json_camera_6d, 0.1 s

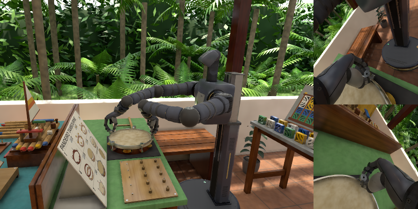R -292 161 1325, -4 97 26, -95 -12 29, 17, tips 16 31 124, 24 64 125, 6 62 124, -10 43 56, -22 42 51. L -21 175 1312, -4 96 26, -42 22 -88, 17, tips 14 -30 124, 23 -61 125, 6 -63 125, -11 -43 56, -22 -42 51. Base. Camera 581, 4 -96 -26
{"right": {"position": [-0.292, 0.161, 1.325], "rotation": [-0.312, 0.233, -0.921, -0.949, -0.118, 0.292], "gripper": 0.017, "thumb": [0.016, 0.031, 0.124], "index": [0.024, 0.064, 0.125], "middle": [0.006, 0.062, 0.124], "ring": [-0.010, 0.043, 0.056], "little": [-0.022, 0.042, 0.051]}, "left": {"position": [-0.021, 0.175, 1.312], "rotation": [0.904, 0.145, -0.401, -0.425, 0.218, -0.878], "gripper": 0.017, "thumb": [0.014, -0.030, 0.124], "index": [0.023, -0.061, 0.125], "middle": [0.006, -0.063, 0.125], "ring": [-0.011, -0.043, 0.056], "little": [-0.022, -0.042, 0.051]}, "base": [0.000, 0.000, 0.000]}

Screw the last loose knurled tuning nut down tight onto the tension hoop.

{"right": {"position": [-0.291, 0.160, 1.324], "rotation": [-0.186, 0.247, -0.951, -0.982, -0.086, 0.169], "gripper": 0.020, "thumb": [0.016, 0.029, 0.124], "index": [0.025, 0.066, 0.125], "middle": [0.006, 0.064, 0.124], "ring": [-0.010, 0.042, 0.056], "little": [-0.021, 0.042, 0.051]}, "left": {"position": [-0.021, 0.175, 1.312], "rotation": [0.952, 0.115, -0.283, -0.303, 0.236, -0.923], "gripper": 0.020, "thumb": [0.014, -0.028, 0.124], "index": [0.023, -0.063, 0.125], "middle": [0.006, -0.065, 0.125], "ring": [-0.010, -0.043, 0.056], "little": [-0.022, -0.042, 0.051]}, "base": [0.000, 0.000, 0.000]}
